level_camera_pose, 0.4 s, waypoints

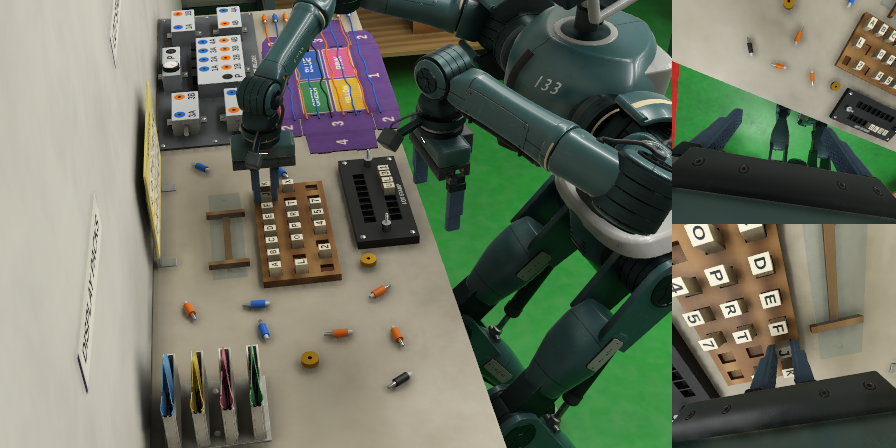R -147 1048 1406, -1 100 1, -99 -1 -13, 20. L 131 844 1117, 0 100 0, -31 0 95, 110. Base. Camera 1083, -1 62 78, 100 2 0
R463762602499600501401499487020 L533711529500600500469500595110 B500500500

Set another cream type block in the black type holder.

R463760602499600500401499487000
